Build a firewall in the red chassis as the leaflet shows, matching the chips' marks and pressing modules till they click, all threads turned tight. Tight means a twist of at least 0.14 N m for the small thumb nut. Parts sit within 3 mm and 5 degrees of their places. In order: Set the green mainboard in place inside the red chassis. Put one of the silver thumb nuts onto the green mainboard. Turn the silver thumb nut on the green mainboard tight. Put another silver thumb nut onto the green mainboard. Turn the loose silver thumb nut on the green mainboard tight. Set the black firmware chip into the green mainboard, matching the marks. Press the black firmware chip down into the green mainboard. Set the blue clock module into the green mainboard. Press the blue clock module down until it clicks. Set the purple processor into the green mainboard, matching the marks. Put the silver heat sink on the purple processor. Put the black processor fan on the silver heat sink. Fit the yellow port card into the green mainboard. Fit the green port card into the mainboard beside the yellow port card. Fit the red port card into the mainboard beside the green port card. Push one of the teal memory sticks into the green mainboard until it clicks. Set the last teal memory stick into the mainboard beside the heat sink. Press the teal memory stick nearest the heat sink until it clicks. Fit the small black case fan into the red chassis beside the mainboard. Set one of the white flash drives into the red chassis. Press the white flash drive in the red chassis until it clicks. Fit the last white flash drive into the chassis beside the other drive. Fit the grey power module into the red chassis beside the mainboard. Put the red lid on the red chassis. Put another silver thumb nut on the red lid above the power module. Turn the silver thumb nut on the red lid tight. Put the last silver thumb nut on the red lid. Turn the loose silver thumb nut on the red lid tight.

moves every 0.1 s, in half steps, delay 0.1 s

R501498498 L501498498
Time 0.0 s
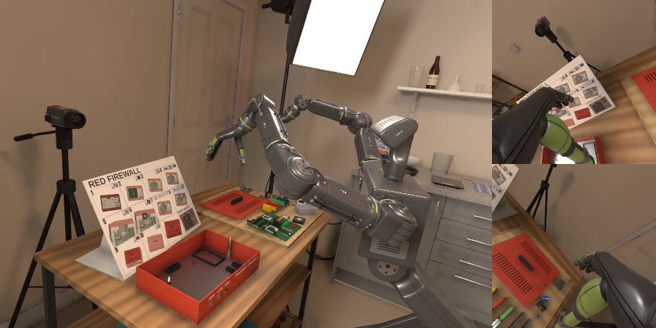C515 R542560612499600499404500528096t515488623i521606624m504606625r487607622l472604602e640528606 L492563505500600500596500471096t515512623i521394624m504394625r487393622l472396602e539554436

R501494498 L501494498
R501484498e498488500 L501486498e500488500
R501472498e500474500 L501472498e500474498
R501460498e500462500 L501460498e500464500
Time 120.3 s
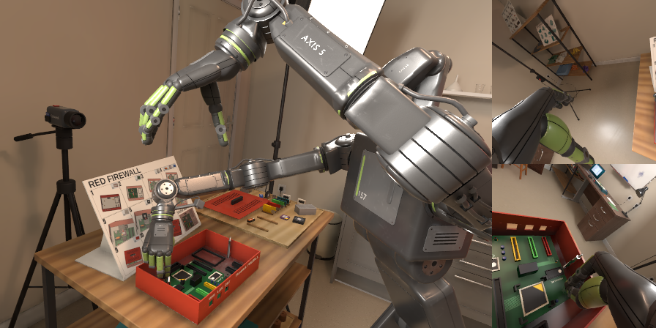C515 R459628430501600498508498400000t515543623i523550625m506550624r490541557l479541552e517572494 L480522369500600500597500523096t515512623i521394624m504394625r487393622l472396602e556513335

R502514507500576500500t501508498r499501499e521510574
R500514506500574500500r500502499e518504557
R500514506501574499500e510494542
R503514506501574499500
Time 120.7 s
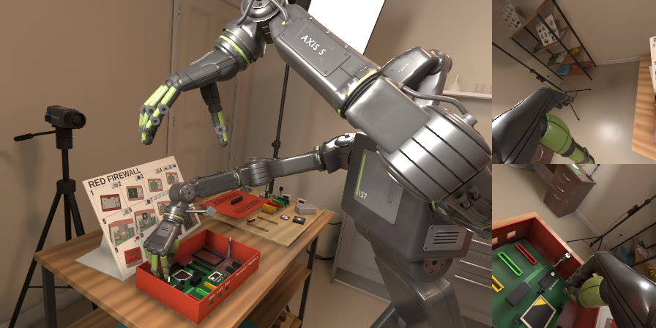C515 R459628430501600499456499410000t515543623i524550626m506550624r490543556l478542551e520571507 L480522370500600500597500524096t515512623i521394624m504394625r487393622l472396602e556513335

R503516506501572499500
R503516506501574499500
R503514506501578499500t501508497m500496498
R504514501503590500500
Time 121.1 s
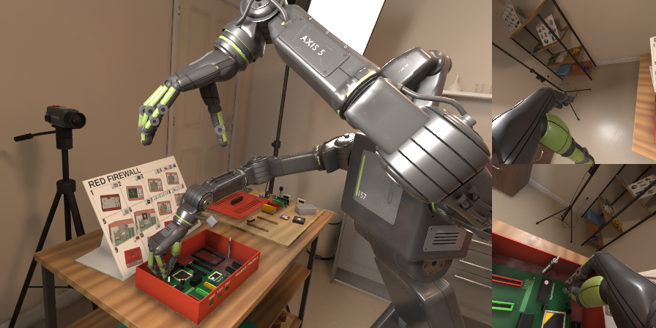C515 R459628430501600498416500446000t515543623i523549625m506551624r490543556l478542551e521573508 L480522370500600500597500524096t515512623i521394624m504394625r487393622l472396602e556513335

R504514498503604500500
R504514498501612499500e494528415
R503514497501616499500e493520396
R503514497503620500500e497512377
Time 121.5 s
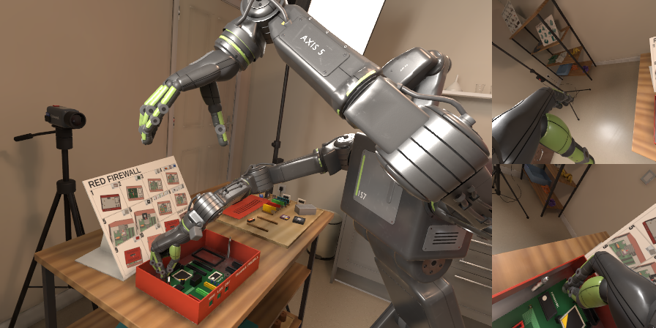C515 R459628430501600498402501519000t514543623i523548625m506550624r490543556l478542551e520578492 L480522370500600500597500524096t515512623i521394624m504394625r487393622l472396602e556513335

R503514497504618498500e501500367
R501514499504602498500
R503514500503582500500
R503514500501570499500
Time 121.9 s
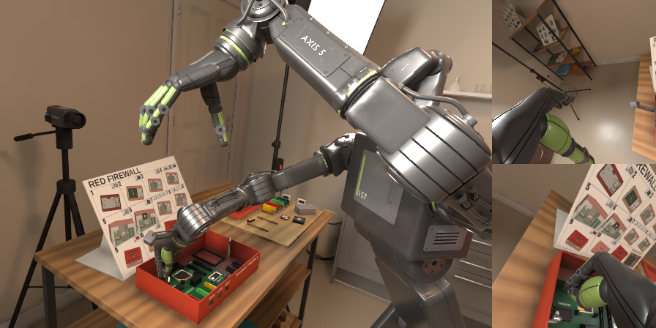C515 R459628430500600499445501583000t513543623i523548625m506551624r490543556l478542551e520576468 L480522369500600500597500524096t515512623i521394624m504394625r487393622l472396602e556513335

R503512500501558499500e510460413
R506504500501534499500
R506498500500502500500
R504496501499468501500
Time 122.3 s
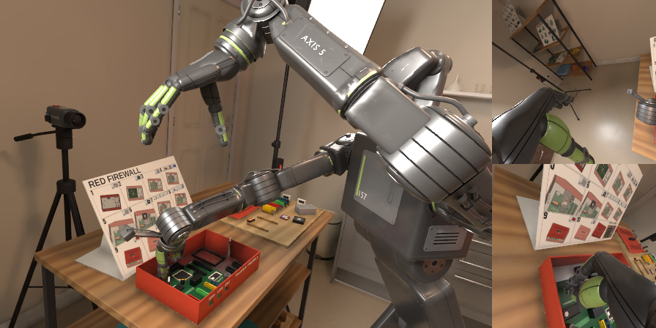C515 R459628429501600499474501597000t514543623i523548625m506551624r490543556l478542551e520571459 L479522369500600500597500524096t515512623i521394624m504394625r487393622l472396602e556513335

R506496505500442503500
R507496507500430500500
R504498504500412500500
R503498503499396501500
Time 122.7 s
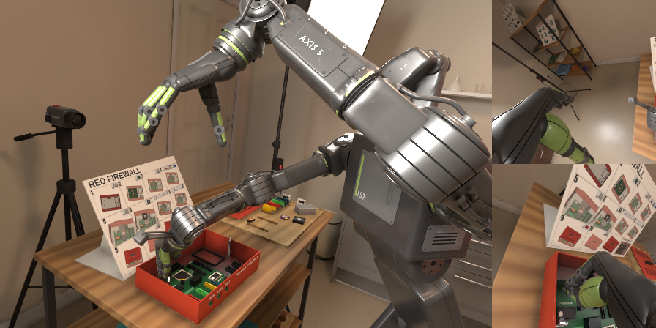C515 R459628430501600500435501576000t514542623i523548625m506550624r490543556l478542551e519577478 L480522369500600500597500524096t515512623i521394624m504394625r487393622l472396602e556513334

R504498504497386500500e501498619
R504498504497384500500
R502498504497386500500t501502500i501501500m499500500
R500498503497388500500t501501500r500499501l500499501e506472576
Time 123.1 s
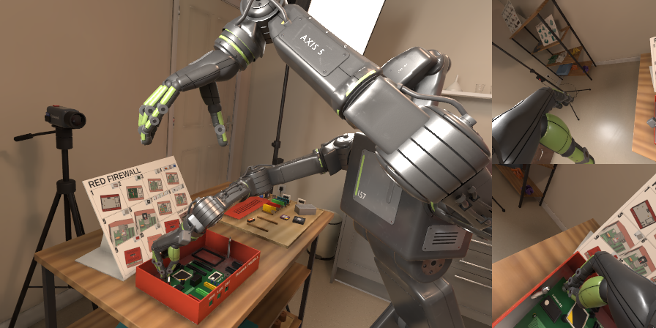C515 R459628430501600500400501501000t514542623i523548625m506550624r490543556l478542551e520575502 L479522370500600500597500524096t515512623i521394624m504394625r487393622l472396602e556513334

R499498501497400500500m500501500r500499503l501499502
R499498501497416500500r500499503l501499503
R499498501497424500500r500499503
R499498501497428500500m500499500l500500502
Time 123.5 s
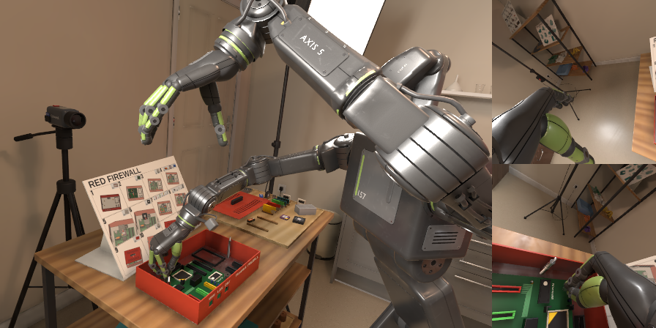C515 R459628431501600500424501435000t514541624i523548625m506551624r490542558l479541553e520570510 L479522370500600500597500524096t515512623i521394624m504394625r487393622l472396602e556513334

R497496500499430501500t500502499i501501500
R497498500499430501500r500500501
R497498500499428501500i501502500
R500498500499424501500t500502499i500502500
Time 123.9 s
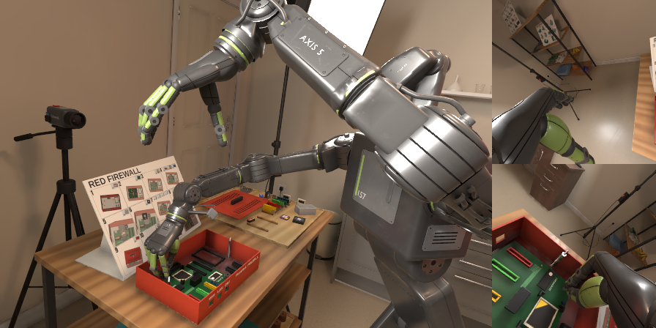C515 R458628431501600499467500406000t514541623i524548625m506551624r490542560l478541554e518570504 L479522370500600500597500524096t515512623i521394624m504394625r487393622l472396602e556513334

R500498500500422500500
R501498499500436500500
R503496497499466501500
hold
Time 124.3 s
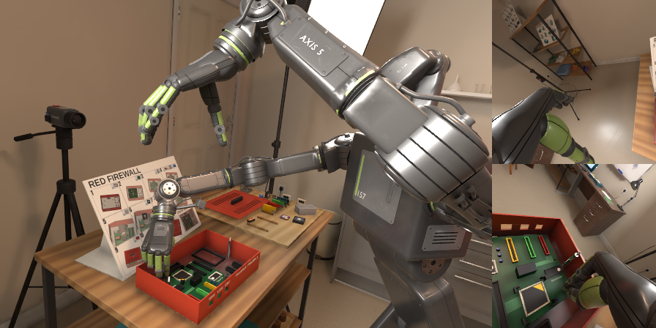C515 R458628431501600499515498401000t514541623i523548625m506550624r490542560l478541555e515568490 L479522370500600500597500524096t515512623i521394624m504394625r487393622l472396602e556513334

hold
hold
hold
R503506500
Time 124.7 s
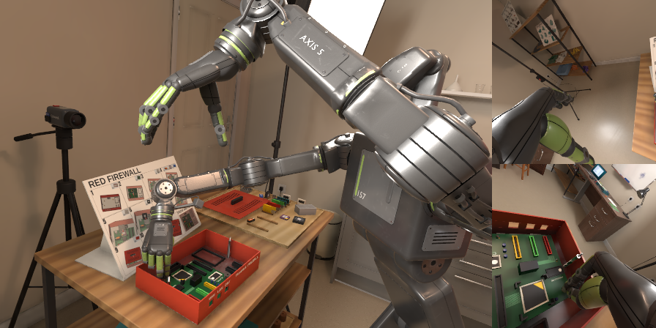C515 R458628431501600498517498401000t514541623i523548625m506551624r490542560l478541555e515568490 L480522370500600500597500524096t515512623i521394624m504394625r487393622l472396602e556513334

R503514500500506500500
R503514503503532500500
R504514504503560500500
R504514504501572499500t501507498i501501500m500498500e518510577
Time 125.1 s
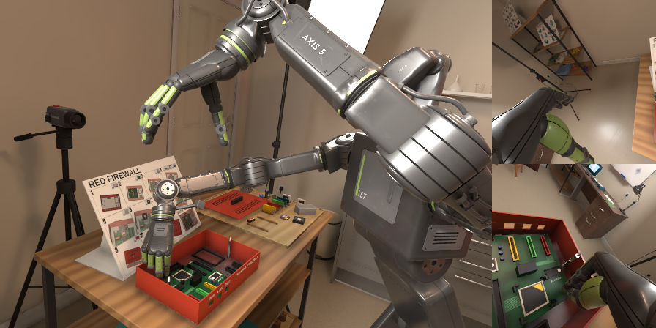C515 R458628431500600499501499400000t514540623i523546624m506550624r490542560l478541555e517570497 L480522369500600500597500524096t515512623i521394624m504394625r487393622l472396602e556513334

R504514504500572500500t502510497i500500499m500497499r500500498l500500499e515498563
R506514503500572500500t502511497l500500498e513498548
R506512503501570499500r500501497l500501498e512504531
R506514503501570499500l500501498
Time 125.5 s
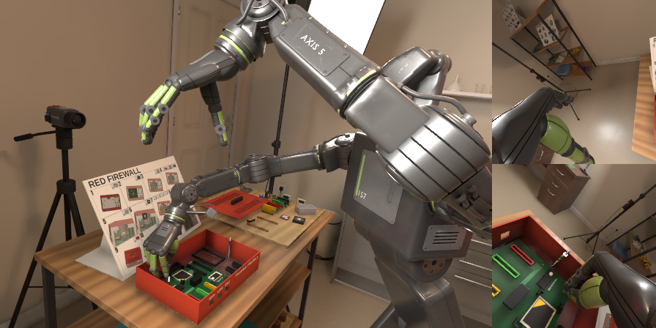C515 R458628431500600498450499413000t513541624i523545624m506549624r490542559l478541553e520569508 L480522370500600500597500524096t515512623i521394624m504394625r487393622l472396602e556513335

R507514501501570499500t503511497i499499499r499501498
R507512501501570499500l500500499
R507512501500576497500m500497499
R507514498500592497500
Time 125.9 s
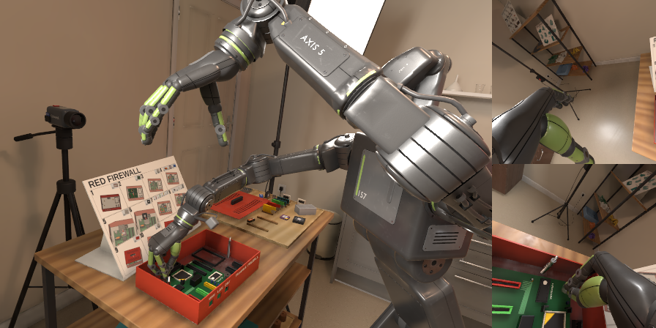C515 R458628431500600499414499450000t513542624i523546624m506549624r490543557l478542552e521572508 L480522370500600500597500524096t515512623i521394624m504394625r487393622l472396602e556513335

R507514498501608499500e495530429
R506512497501614499500e491526407
R504512496501616499500e493522387
R504512496501618499500e497512374
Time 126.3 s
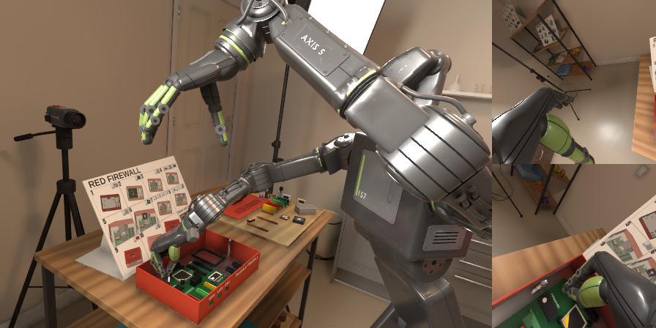C515 R459628430500600498403500526000t513541624i523546624m506549624r489543556l478542551e519577490 L480522370500600500597500524096t515512623i521394624m504394625r487393622l472396602e556513335

R503512494501614499500
R504512496501594499500
R503512497501576499500i500498499
R501512496501566499500i500499499e509466402
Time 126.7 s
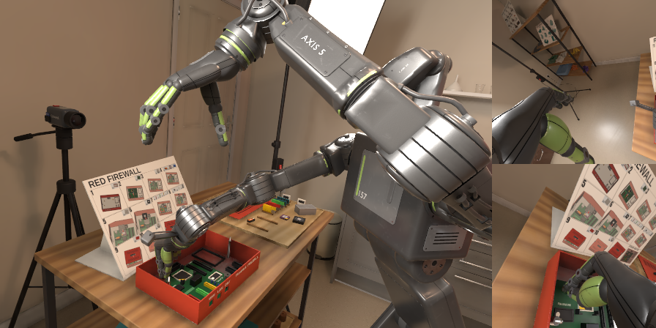C515 R459628430500600499448501585000t513541624i522546624m506549624r489543556l478542551e520575467 L480522370500600500597500524096t515512623i521394624m504394625r487393622l472396602e556513335

R503508497500550500500i500500499e504460425
R503500497500524500500t503510497l501500500
R503496497499492501500
R503496500499458501500t502509497i499499499
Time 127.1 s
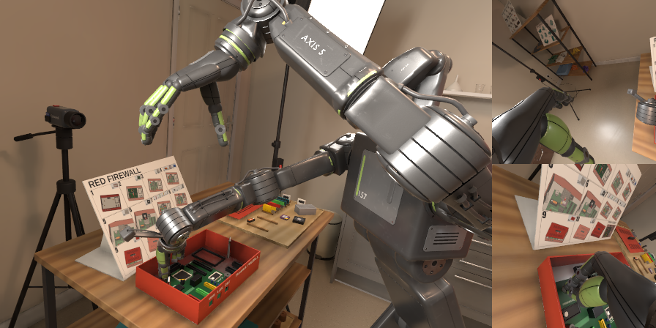C515 R459628429501600500473501596000t514542624i523546624m506550624r489543556l478542551e520570459 L479522369500600500597500524096t515512623i521394624m504394625r487393622l472396602e556513335

R506496505499436501500t502508497i500500499m499497499r500500501
R507498507499424501500l501500501e486514594
R506498505500408500500t502510497i500499499m499496498e492506605
R503498506499392499500e498506613
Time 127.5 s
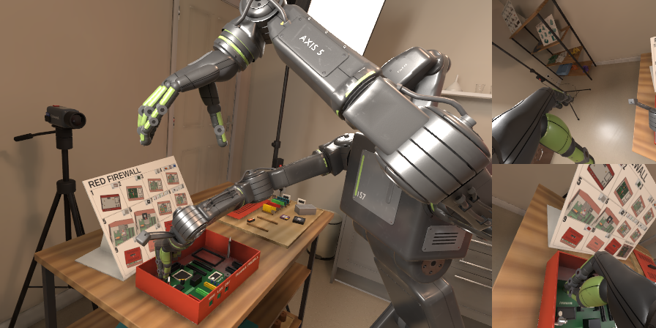C515 R459628430500600500430500572000t514542624i523547624m506550625r490543557l478542552e517574481 L480522369500600500597500524096t515512623i521394624m504394625r487393622l472396602e556512334

R502498504497384500500i499499499m500496498r500500499
R502498504497384500500t502507498i499500500m500497499r500500499
R502498504497386500500t502504499i500501500m501499500r500499500e509476590
R500498503499394501500t502503499i500502500r500499502l500499502
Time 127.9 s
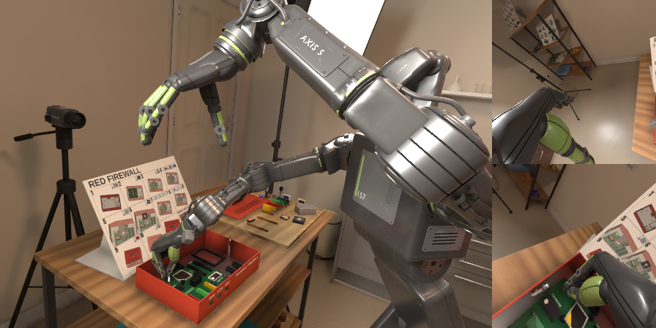C515 R459628430501600500400501495000t513542624i523547625m506550624r490543557l479542552e519572503 L480522370500600500597500524096t515512623i521394624m504394625r487393622l472396602e556513334

R499498501497410503500t502505499i500501500m500499500r500499504l500499503e497456544
R499498501497428500500t502508497i500499499m500497499e487440523
R497498503499436499500t502509497r500500501l501500500e486444509
R496498502497440500500r500500498e487466493
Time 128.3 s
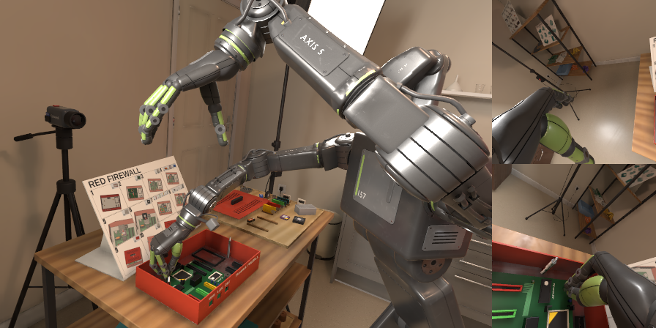C515 R459628431501600500423501436000t514541624i523547625m506549624r490541561l478540555e517561510 L480522370500600500597500524096t515512623i521394624m504394625r487393622l472396602e556513334

R494498503497442500500t502508498r500500498
R496498502499442501500t502507498m499499500
R497498500499440501500i500501500r500500501l500500501
R499498499500436500500t501506498r500500502
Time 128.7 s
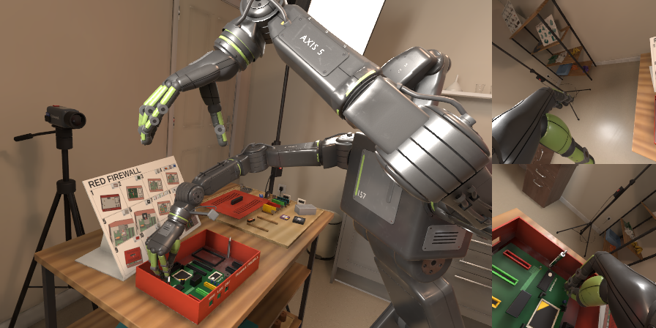C515 R459628431500600499458500409000t514541625i523547625m506549625r490541559l479541554e517562507 L479522370500600500597500524096t515512623i521394624m504394625r487393622l472396602e556513334

R499498499500430500500t502507498l500499502
R499498499499424501500i500500499m500498499
R500502497497438500500
R503510497499470499500l501500500
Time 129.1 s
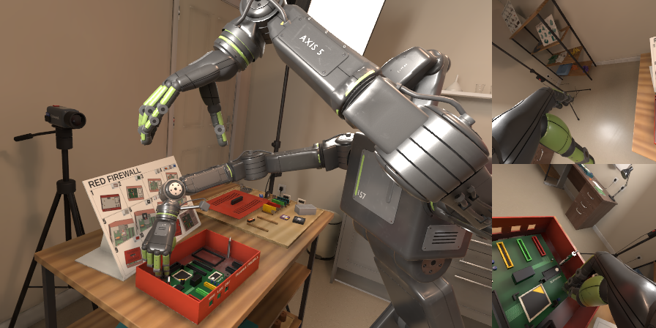C515 R458628431501600499509498400000t514541625i523547625m506549625r490541561l478540556e514565492 L479522370500600500597500524096t515512623i521394624m504394625r487393622l472396602e556513334

R503514500501508501500
R504514501504546501500i500501500e508500556
R504514504503568500500t502507498e510486577
R507514504501572499500m500499500
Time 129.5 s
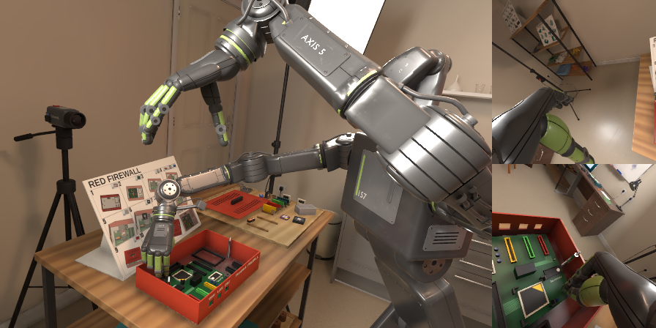C515 R458628431500600499494499400000t514541625i523546624m506548624r490541561l479540556e515563500 L480522370500600500597500524096t515512623i521394624m504394625r487393622l472396602e556513334

R506514503501566499500t502508498
R507514501501560499500
R507514501501556499500
R507514501500556500500t502507498
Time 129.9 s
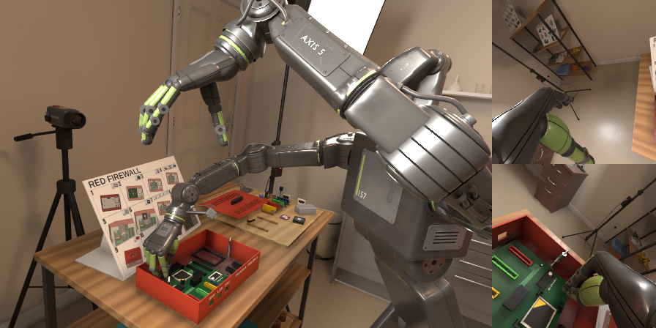C515 R458628431500600499449499414000t513541625i523546624m506549624r490541561l479540556e516557508 L480522370500600500597500524096t515512623i521394624m504394625r487393622l472396602e556513334

R508514500500556500500
R508514500500556497500
R507514498500558497500
R507514498500562500500
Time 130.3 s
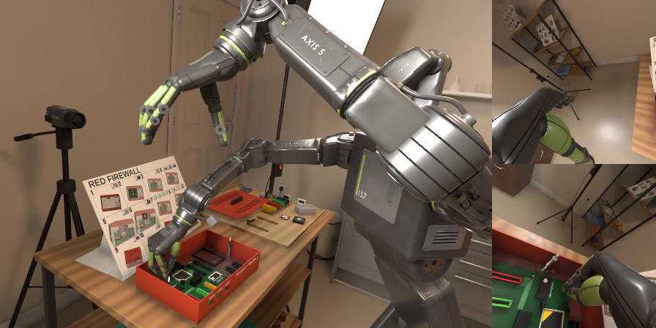C515 R458628431501600499419500442000t513541625i523546624m506549624r490541561l479540556e515556508 L480522370500600500597500524096t515512623i521394624m504394625r487393622l472396602e556513334

R508514497500578500500
R507514496501594499500e492528444
R504514496501606499500e489526418
R503512494500614500500e491528398
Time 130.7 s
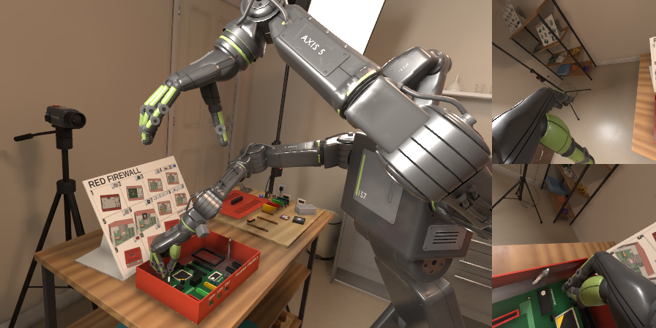C515 R459628431500600499400500499000t513541625i523546624m506548624r490541561l479540556e514561497 L480522370500600500597500524096t515512623i521394624m504394625r487393622l472396602e556513335

R503512494500618500500e499528387
R503512494500616500500e507526378
R501512496501600501500e513520383
R501512496501580501500
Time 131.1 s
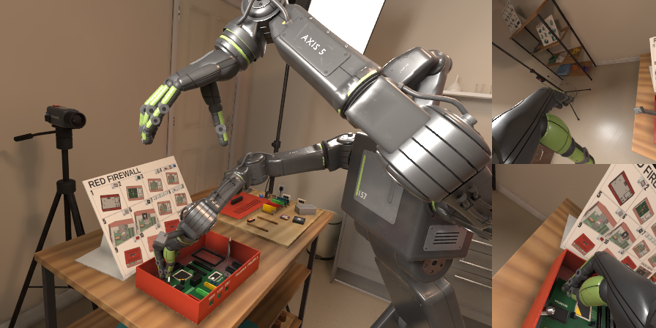C515 R459628430501600499433501574000t513540625i523546624m506548624r490541561l479540556e514564474 L480522370500600500597500524096t515512623i521394624m504394625r487393622l472396602e556513335

R498512496500568500500t503508497
R500512497500558500500
R500512497500532503500i500501500
R501512499500510503500t503510497m500498499r500500499l500500499
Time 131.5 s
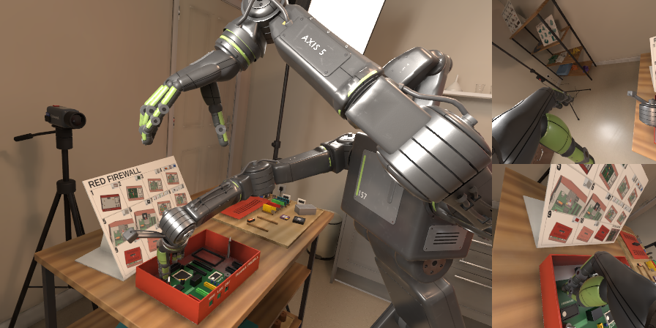C515 R459628430502600500474501596000t513541624i523546624m506549624r490541561l479540556e518564458 L480522369500600500597500524096t515512623i521394624m504394625r487393622l472396602e556513335

Rt503511496i500499499m500497499r500500498l500501498
Rt503512496r500500497
R501510499l500501498
R500500497t502511497r500501498l500501498
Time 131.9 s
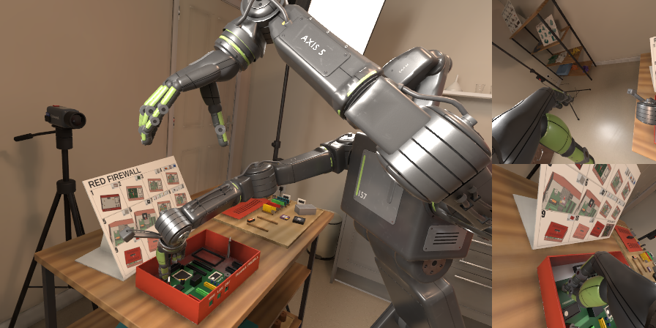C515 R459628430501600500475500597000t513541624i523546624m506549624r490541559l479541554e518564458 L480522370500600500597500524096t515512623i521394624m504394625r487393622l472396602e556513335

R499494499499490501500t502510497i500500499m500498499
R500494500499464501500t502508498i500501500m500498499
R503494503499440504500t502506498i500502500m500499499r500500501l501499501
R503494506497426503500t502505499m500499500r500499503l501499503e479494593
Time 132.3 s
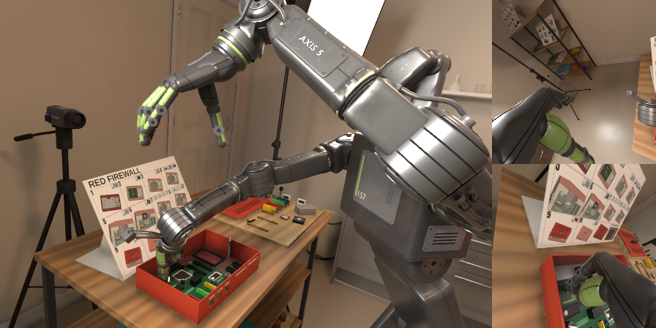C515 R459628429501600500458501591000t514541624i523546624m506550625r490542558l478541552e515565469 L479522369500600500597500524096t515512623i521394624m504394625r487393622l472396602e556513334

R504496507499412501500t502506498m500498499
R503498506499402501500t502508498i500500499m500497499
R503498503497398500500e498482602
R501496501497398500500
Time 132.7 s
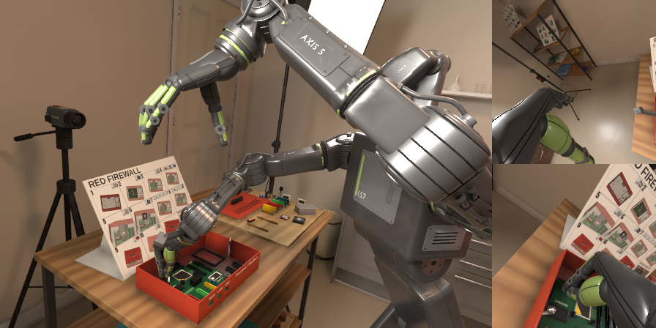C515 R459628430500600499411500545000t514541625i523547624m506550625r490541561l479540555e513562491 L480522370500600500597500524096t515512623i521394624m504394625r487393622l472396602e556513334

R501496501499398501500t502506498i500501500m500498499
R500496503499400501500t502504498m500499499r500500501e511478573
R500496503497408500500t501502499i500502501m500499500r500499502l500499502
R499498501497416500500t501503499i501503501r500499503e504470534
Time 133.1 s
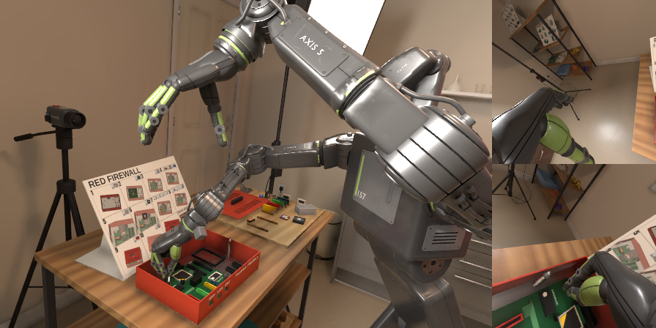C515 R459628431501600500404501471000t514541624i523547625m507550625r490541561l479540555e515558506 L480522370500600500597500524096t515512623i521394624m504394625r487393622l472396602e556513334

R499496501497426500500t501504499i501502500r500500502
R496496502499438501500
R496496502499444501500m499500500
R496498502499444501500t501503499i501502500
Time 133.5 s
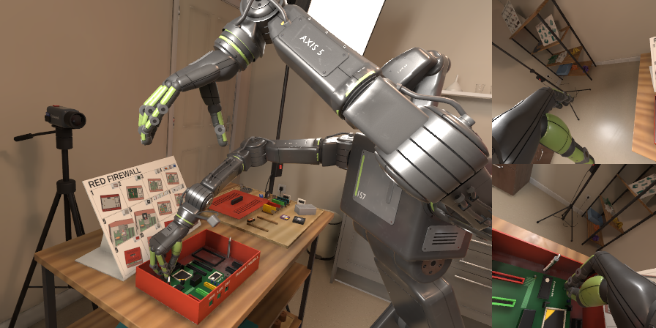C515 R459628431501600500432500427000t514541625i523547625m506550625r490541563l479539557e515554509 L479522370500600500597500524096t515512623i521394624m504394625r487393622l472396602e556513335

R497498500499442501500
R500496500499442501500t501503499l500500501e502544477
R501496499499440501500e503554465
R501498499500436500500e502552445
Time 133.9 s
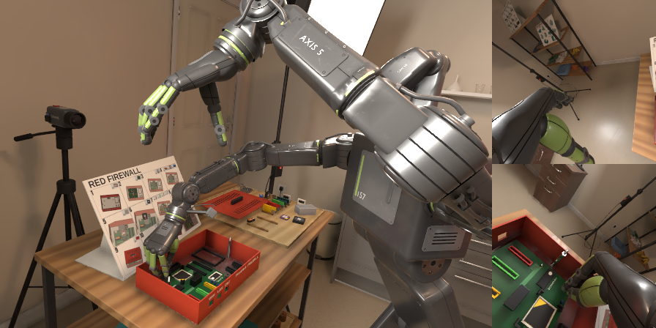C515 R458627431500600499468499405000t514541624i524547625m505550625r490541563l479539557e516562505 L479522370500600500597500524096t515512623i521394624m504394625r487393622l472396602e556513334

R500500500500432500500e496536422
R501500499500430500500m501499500
R504504498499450501500
R504510498
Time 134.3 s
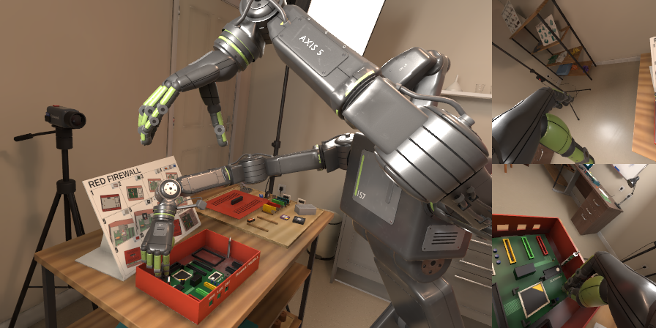C515 R458628431501600498516498401000t514540624i524547625m506549625r490541564l478539558e515567489 L479522370500600500597500524096t515512623i521394624m504394625r487393622l472396602e556513334

R503512503503516500500
R504512504504548501500t501507498i500502500m499500500
R506512505503564500500t501509498i500501500m500499500r500500499l501500499
R506512505501570499500t502510497r500500498l501500498
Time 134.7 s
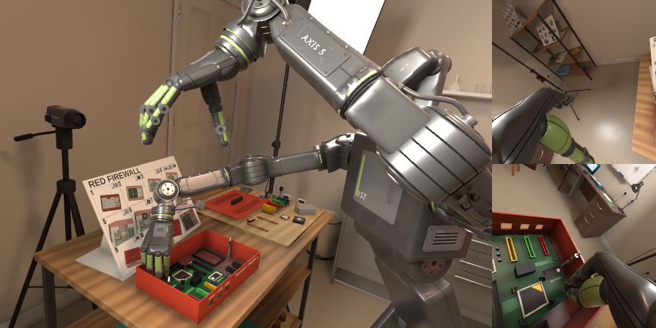C515 R458628430500600498498498400000t513540625i523547624m506549624r490541564l478539558e516568499 L480522370500600500597500524096t515512623i521394624m504394625r487393622l472396602e556513334

R504512504501570499500i500500499m500498499r500500497
R509512503501570499500t502507498i500501500m500499500l500501498
R509512503500568500500r500500499e512508531
R509512503500568500500t502508498m500498500e512518517
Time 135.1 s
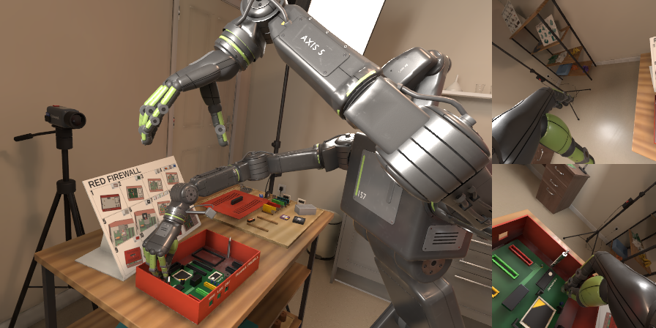C515 R458628431500600499449499414000t514541625i523546624m506549624r490541561l479540555e519567509 L480522370500600500597500524096t515512623i521394624m504394625r487393622l472396602e556513335

R510512501501570499500e509520503
R508510500501570499500e505520491
R508512497500578500500t502507498e502524477
R508512497499592499500m500499500
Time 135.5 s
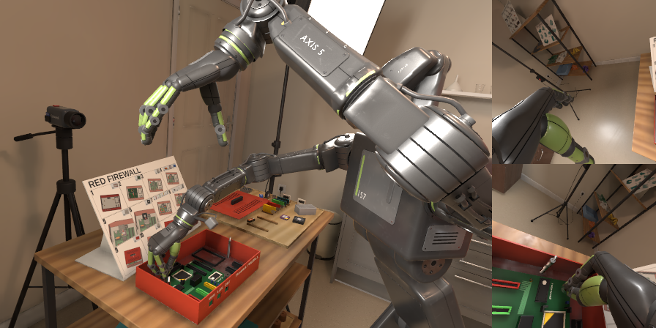C515 R458628431500600499413500451000t514541625i523547624m506549624r490541561l479540555e520571507 L480522370500600500597500524096t515512623i521394624m504394625r487393622l472396602e556513335

R508510497499604499500r500500501l500500501
R507510496501612499500
R504510493501616499500e493518390
R504510493500616500500e497508377
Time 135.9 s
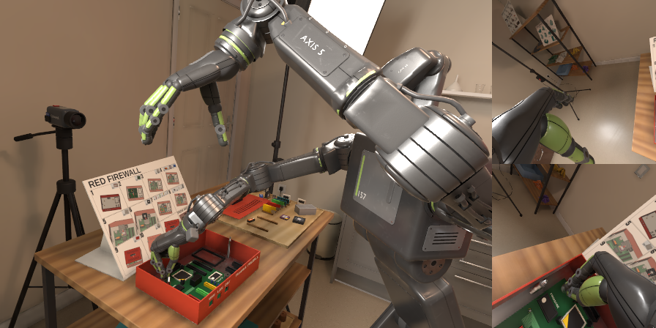C515 R459628431501600499404501527000t513541625i523546624m506549624r490541562l478540556e518576490 L480522370500600500597500524096t515512623i521394624m504394625r487393622l472396602e556513335

R504510493501610501500e504500375
R501510493501594501500
R501510493501580501500
R500508494499566501500
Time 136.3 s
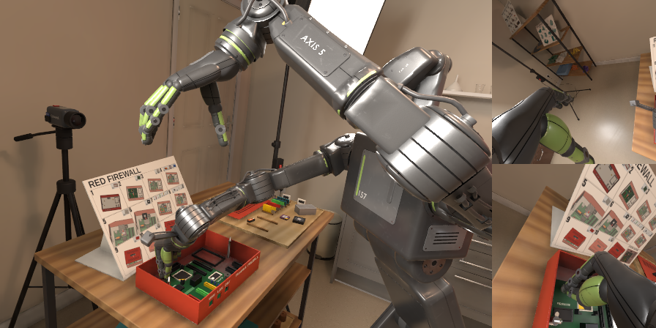C515 R459628430501600500449501586000t513541625i523546624m506549624r490541562l478540556e520574466 L480522370500600500597500524096t515512623i521394624m504394625r487393622l472396602e556513335

R500500494499538501500
R501494496500506503500t502508498m500498500r500500499l500500499e497488492
R499494499499468504500
R500494503499436504500t502506498
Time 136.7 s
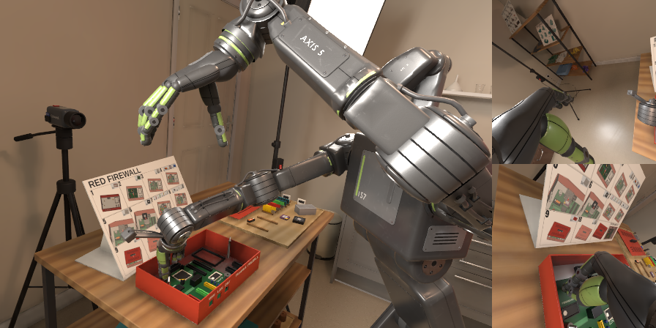C515 R459628429502600500466501594000t514541625i523547624m506550625r490541561l478540556e519572464 L479522369500600500597500524096t515512623i521394624m504394625r487393622l472396602e556513335

R503494506499420504500t502505498i500502500m500499499r500500501l501499501
R503496506499404501500t502504498r500500502l501499502
R503498506499392501500t502506498i500501500m500498499e496496616
R503498506499386501500t502510497i500499499m499497498r499500500l500501500
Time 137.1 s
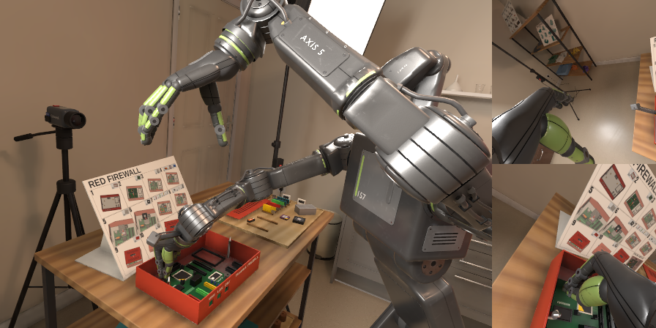C515 R459628430500600500416501554000t514541624i523547625m506550625r490541562l479539557e518575487 L480522369500600500597500524096t515512623i521394624m504394625r487393622l472396602e556513334

R503498503497384500500t502512496m499496498r499500497l500501498
R501498501497388500500t502507498i500501500m500498499r500500497
R500496503497394500500t502504499i500502500m500499500e507472566
R497494503497408500500t501503499i501503500r500500501l500500501
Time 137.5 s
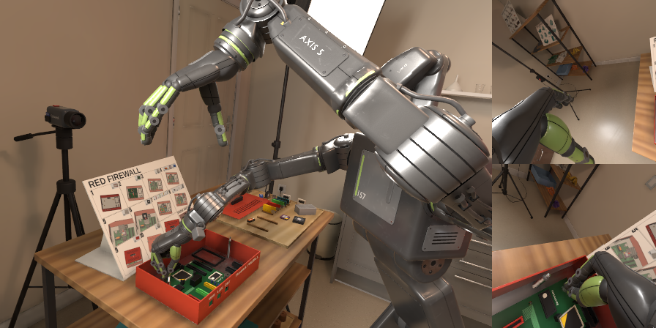C515 R459628430501600500404501473000t514541624i523547624m506550625r490541560l479540555e519571507 L479522370500600500597500524096t515512623i521394624m504394625r487393622l472396602e556513334

R497496503496422502500r500500502
R499498501497430500500m500499500l500499502
R496496502499432501500r500500502l501499501
R496496499499432501500
